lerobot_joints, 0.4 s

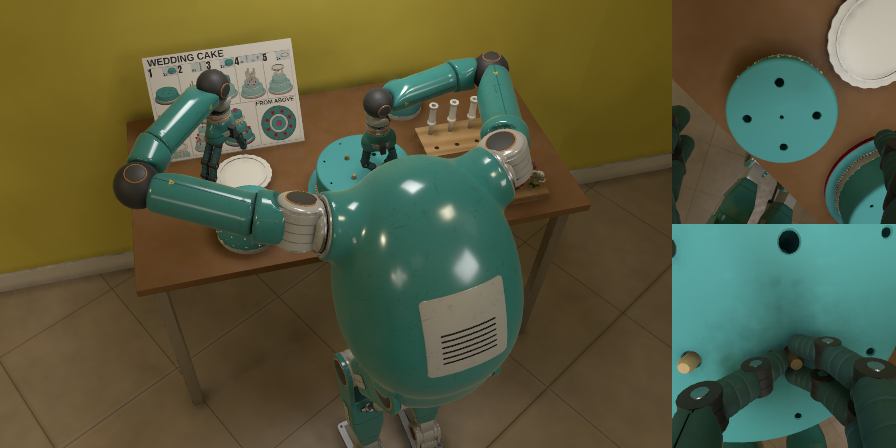R joints 103 53 -74 124 -94 92 12, 389 -88 834, 2 -7 -100, -13 -99 7, 0, tips 0 -5 145, 12 11 147, -12 8 146. L joints 98 89 -57 115 -78 95 2, 450 300 944, 0 0 -100, 65 -76 0, 126, tips 0 75 145, 12 -74 147, -12 -74 147. Torso joints 392. Base. Camera -763 486 2104, 61 -24 -76, -37 -93 0
{"right_j1.pos": 103.2, "right_j2.pos": 52.6, "right_j3.pos": -73.5, "right_j4.pos": 124.2, "right_j5.pos": -94.2, "right_j6.pos": 91.8, "right_j7.pos": 11.9, "right_grip.pos": 0, "right_thumb_x.pos": 0.0, "right_thumb_y.pos": -5.1, "right_thumb_z.pos": 144.9, "right_index_x.pos": 11.5, "right_index_y.pos": 11.1, "right_index_z.pos": 147.2, "right_middle_x.pos": -11.5, "right_middle_y.pos": 7.8, "right_middle_z.pos": 145.8, "left_j1.pos": 97.7, "left_j2.pos": 89.2, "left_j3.pos": -57.4, "left_j4.pos": 115.1, "left_j5.pos": -77.6, "left_j6.pos": 95.3, "left_j7.pos": 1.6, "left_grip.pos": 100, "left_thumb_x.pos": 0.0, "left_thumb_y.pos": 75.1, "left_thumb_z.pos": 145.5, "left_index_x.pos": 11.5, "left_index_y.pos": -74.0, "left_index_z.pos": 146.6, "left_middle_x.pos": -11.5, "left_middle_y.pos": -74.0, "left_middle_z.pos": 146.6, "t1.pos": 391.7, "forward.pos": 0.0, "left.pos": 0.0, "turn_left.pos": 0.0}

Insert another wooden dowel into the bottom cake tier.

{"right_j1.pos": 104.1, "right_j2.pos": 53.1, "right_j3.pos": -72.6, "right_j4.pos": 124.4, "right_j5.pos": -92.7, "right_j6.pos": 92.6, "right_j7.pos": 12.0, "right_grip.pos": 18, "right_thumb_x.pos": 0.0, "right_thumb_y.pos": -21.8, "right_thumb_z.pos": 145.4, "right_index_x.pos": 11.5, "right_index_y.pos": 17.9, "right_index_z.pos": 147.0, "right_middle_x.pos": -11.5, "right_middle_y.pos": 17.9, "right_middle_z.pos": 146.7, "left_j1.pos": 97.7, "left_j2.pos": 89.2, "left_j3.pos": -57.4, "left_j4.pos": 115.2, "left_j5.pos": -77.6, "left_j6.pos": 95.3, "left_j7.pos": 1.6, "left_grip.pos": 100, "left_thumb_x.pos": 0.0, "left_thumb_y.pos": 75.1, "left_thumb_z.pos": 145.4, "left_index_x.pos": 11.5, "left_index_y.pos": -74.0, "left_index_z.pos": 146.6, "left_middle_x.pos": -11.5, "left_middle_y.pos": -74.0, "left_middle_z.pos": 146.6, "t1.pos": 391.6, "forward.pos": 0.1, "left.pos": 0.0, "turn_left.pos": 0.0}
